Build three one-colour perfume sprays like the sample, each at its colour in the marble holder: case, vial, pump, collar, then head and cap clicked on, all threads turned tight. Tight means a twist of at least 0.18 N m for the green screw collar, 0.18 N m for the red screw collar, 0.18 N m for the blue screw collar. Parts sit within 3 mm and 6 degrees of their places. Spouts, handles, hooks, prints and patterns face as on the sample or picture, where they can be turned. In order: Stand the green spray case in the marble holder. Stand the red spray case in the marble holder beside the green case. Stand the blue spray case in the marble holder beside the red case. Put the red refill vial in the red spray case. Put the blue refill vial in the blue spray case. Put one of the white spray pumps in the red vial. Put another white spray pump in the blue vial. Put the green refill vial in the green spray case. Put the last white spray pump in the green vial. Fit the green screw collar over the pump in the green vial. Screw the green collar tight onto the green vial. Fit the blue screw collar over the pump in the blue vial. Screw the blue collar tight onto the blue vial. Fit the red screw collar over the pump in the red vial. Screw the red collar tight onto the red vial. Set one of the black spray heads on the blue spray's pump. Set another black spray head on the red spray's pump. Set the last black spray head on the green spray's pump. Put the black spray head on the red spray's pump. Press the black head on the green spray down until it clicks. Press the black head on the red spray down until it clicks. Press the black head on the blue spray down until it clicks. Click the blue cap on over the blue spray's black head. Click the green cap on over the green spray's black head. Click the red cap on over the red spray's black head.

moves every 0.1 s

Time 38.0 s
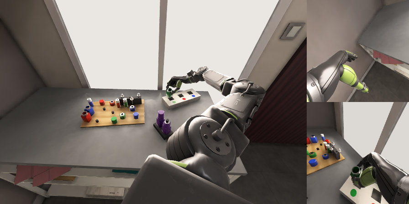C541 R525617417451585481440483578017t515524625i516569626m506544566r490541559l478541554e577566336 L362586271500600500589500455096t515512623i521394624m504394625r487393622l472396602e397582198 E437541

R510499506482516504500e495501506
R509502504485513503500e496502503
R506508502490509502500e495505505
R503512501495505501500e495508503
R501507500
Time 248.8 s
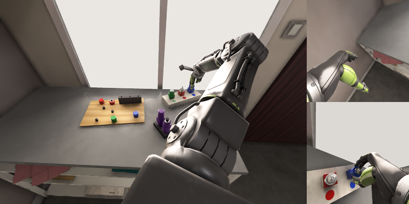C541 R565619436500600503529497596029t515525624i524569625m506569625r490540563l479540558e563532345 L362584271500600500589500455096t515512623i521394624m504394625r487393622l472396602e396581199 E437541

R500498499501493500500r500500497
R500498499501492500500t502519495l500500498
Rm500489497r500500497l500500498
R500498499500500500500
R500498499m500490497r500501497l500501498
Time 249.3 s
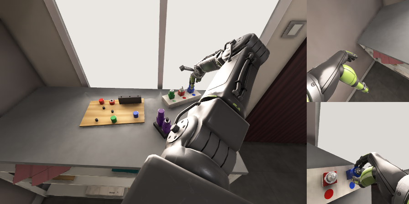C541 R565619436501600504522496597029t515524624i524568625m506569625r490540559l479540554e565532345 L362584271500600500589500455096t515512623i521394624m504394625r487393622l472396602e396581199 E437541

hold
Rr500501498l500501498
hold
hold
Rr500501499l500501499
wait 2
R500498498500499500500t501510498i499495499m500495498
R500498498500498500500t499500500i500499500m500499500r500499500l500499500
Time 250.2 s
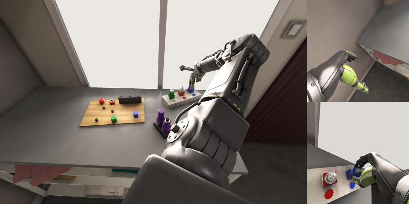C541 R565619436501600504522496598029t515524624i524568625m506569625r490542556l478542551e565533345 L362584271500600500589500455096t515512623i521394624m504394625r487393622l472396602e396581199 E437541

R500497499500498500500t500498500i500502500m500502500
R500498499500496500500t500496500i500504500m500504500
R500498498500488500500t500494500i500507500m500508500r500499502l500500501
R500498498500480500500r500501504l501499503
R500498499500476500500t500497500m500504500r500499505
